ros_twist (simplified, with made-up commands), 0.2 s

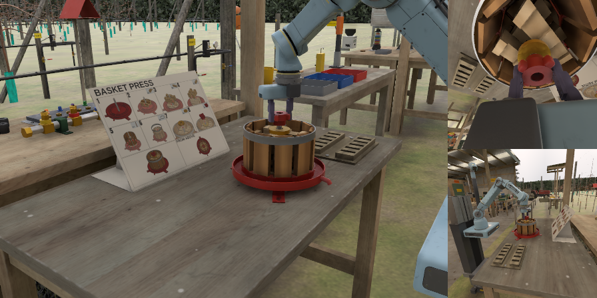R 586 -49 984, 0 0 -100, 59 81 0, 40. Base. Camera 93 908 1256, 56 -76 -32, -81 -59 -1

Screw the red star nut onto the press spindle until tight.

twist: {linear: {x: 0.000, y: 0.001, z: -0.005}, angular: {x: -0.01, y: 0.00, z: 0.01}}
gripper: {position: 0.072}
cmd_vel: {linear: {x: 0.000, y: 0.000}, angular: {z: 0.00}}
